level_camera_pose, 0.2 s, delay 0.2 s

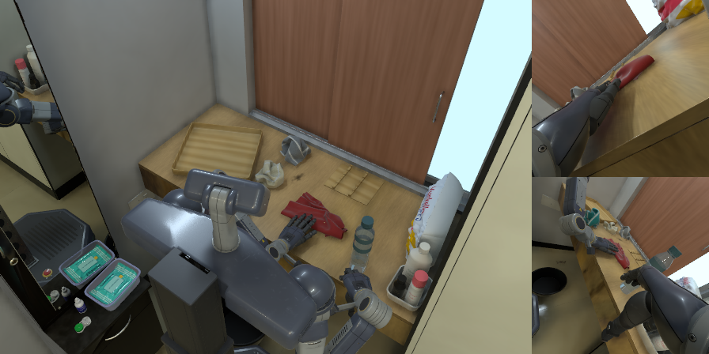R 233 1303 758, -3 98 21, -11 -21 97, 96, tips 15 -12 123, 21 105 125, 4 106 125, -13 107 122, -28 104 102. L 113 1475 1083, 27 88 38, -51 47 -72, 31, tips 56 -104 74, 27 -145 95, 5 -154 102, -18 -145 97, -40 -123 85. Base. Camera 2235, -1 72 70, 100 1 0
R558826439497598521489479597096t500500500i500500500m500500500r500500500l500500500 L528869521527588538449547428031t500500500i500500500m500500500r500500500l500500500 B500500500

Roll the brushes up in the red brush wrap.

Ri500501500 L529870522527588538449547428031i500500501m500500501
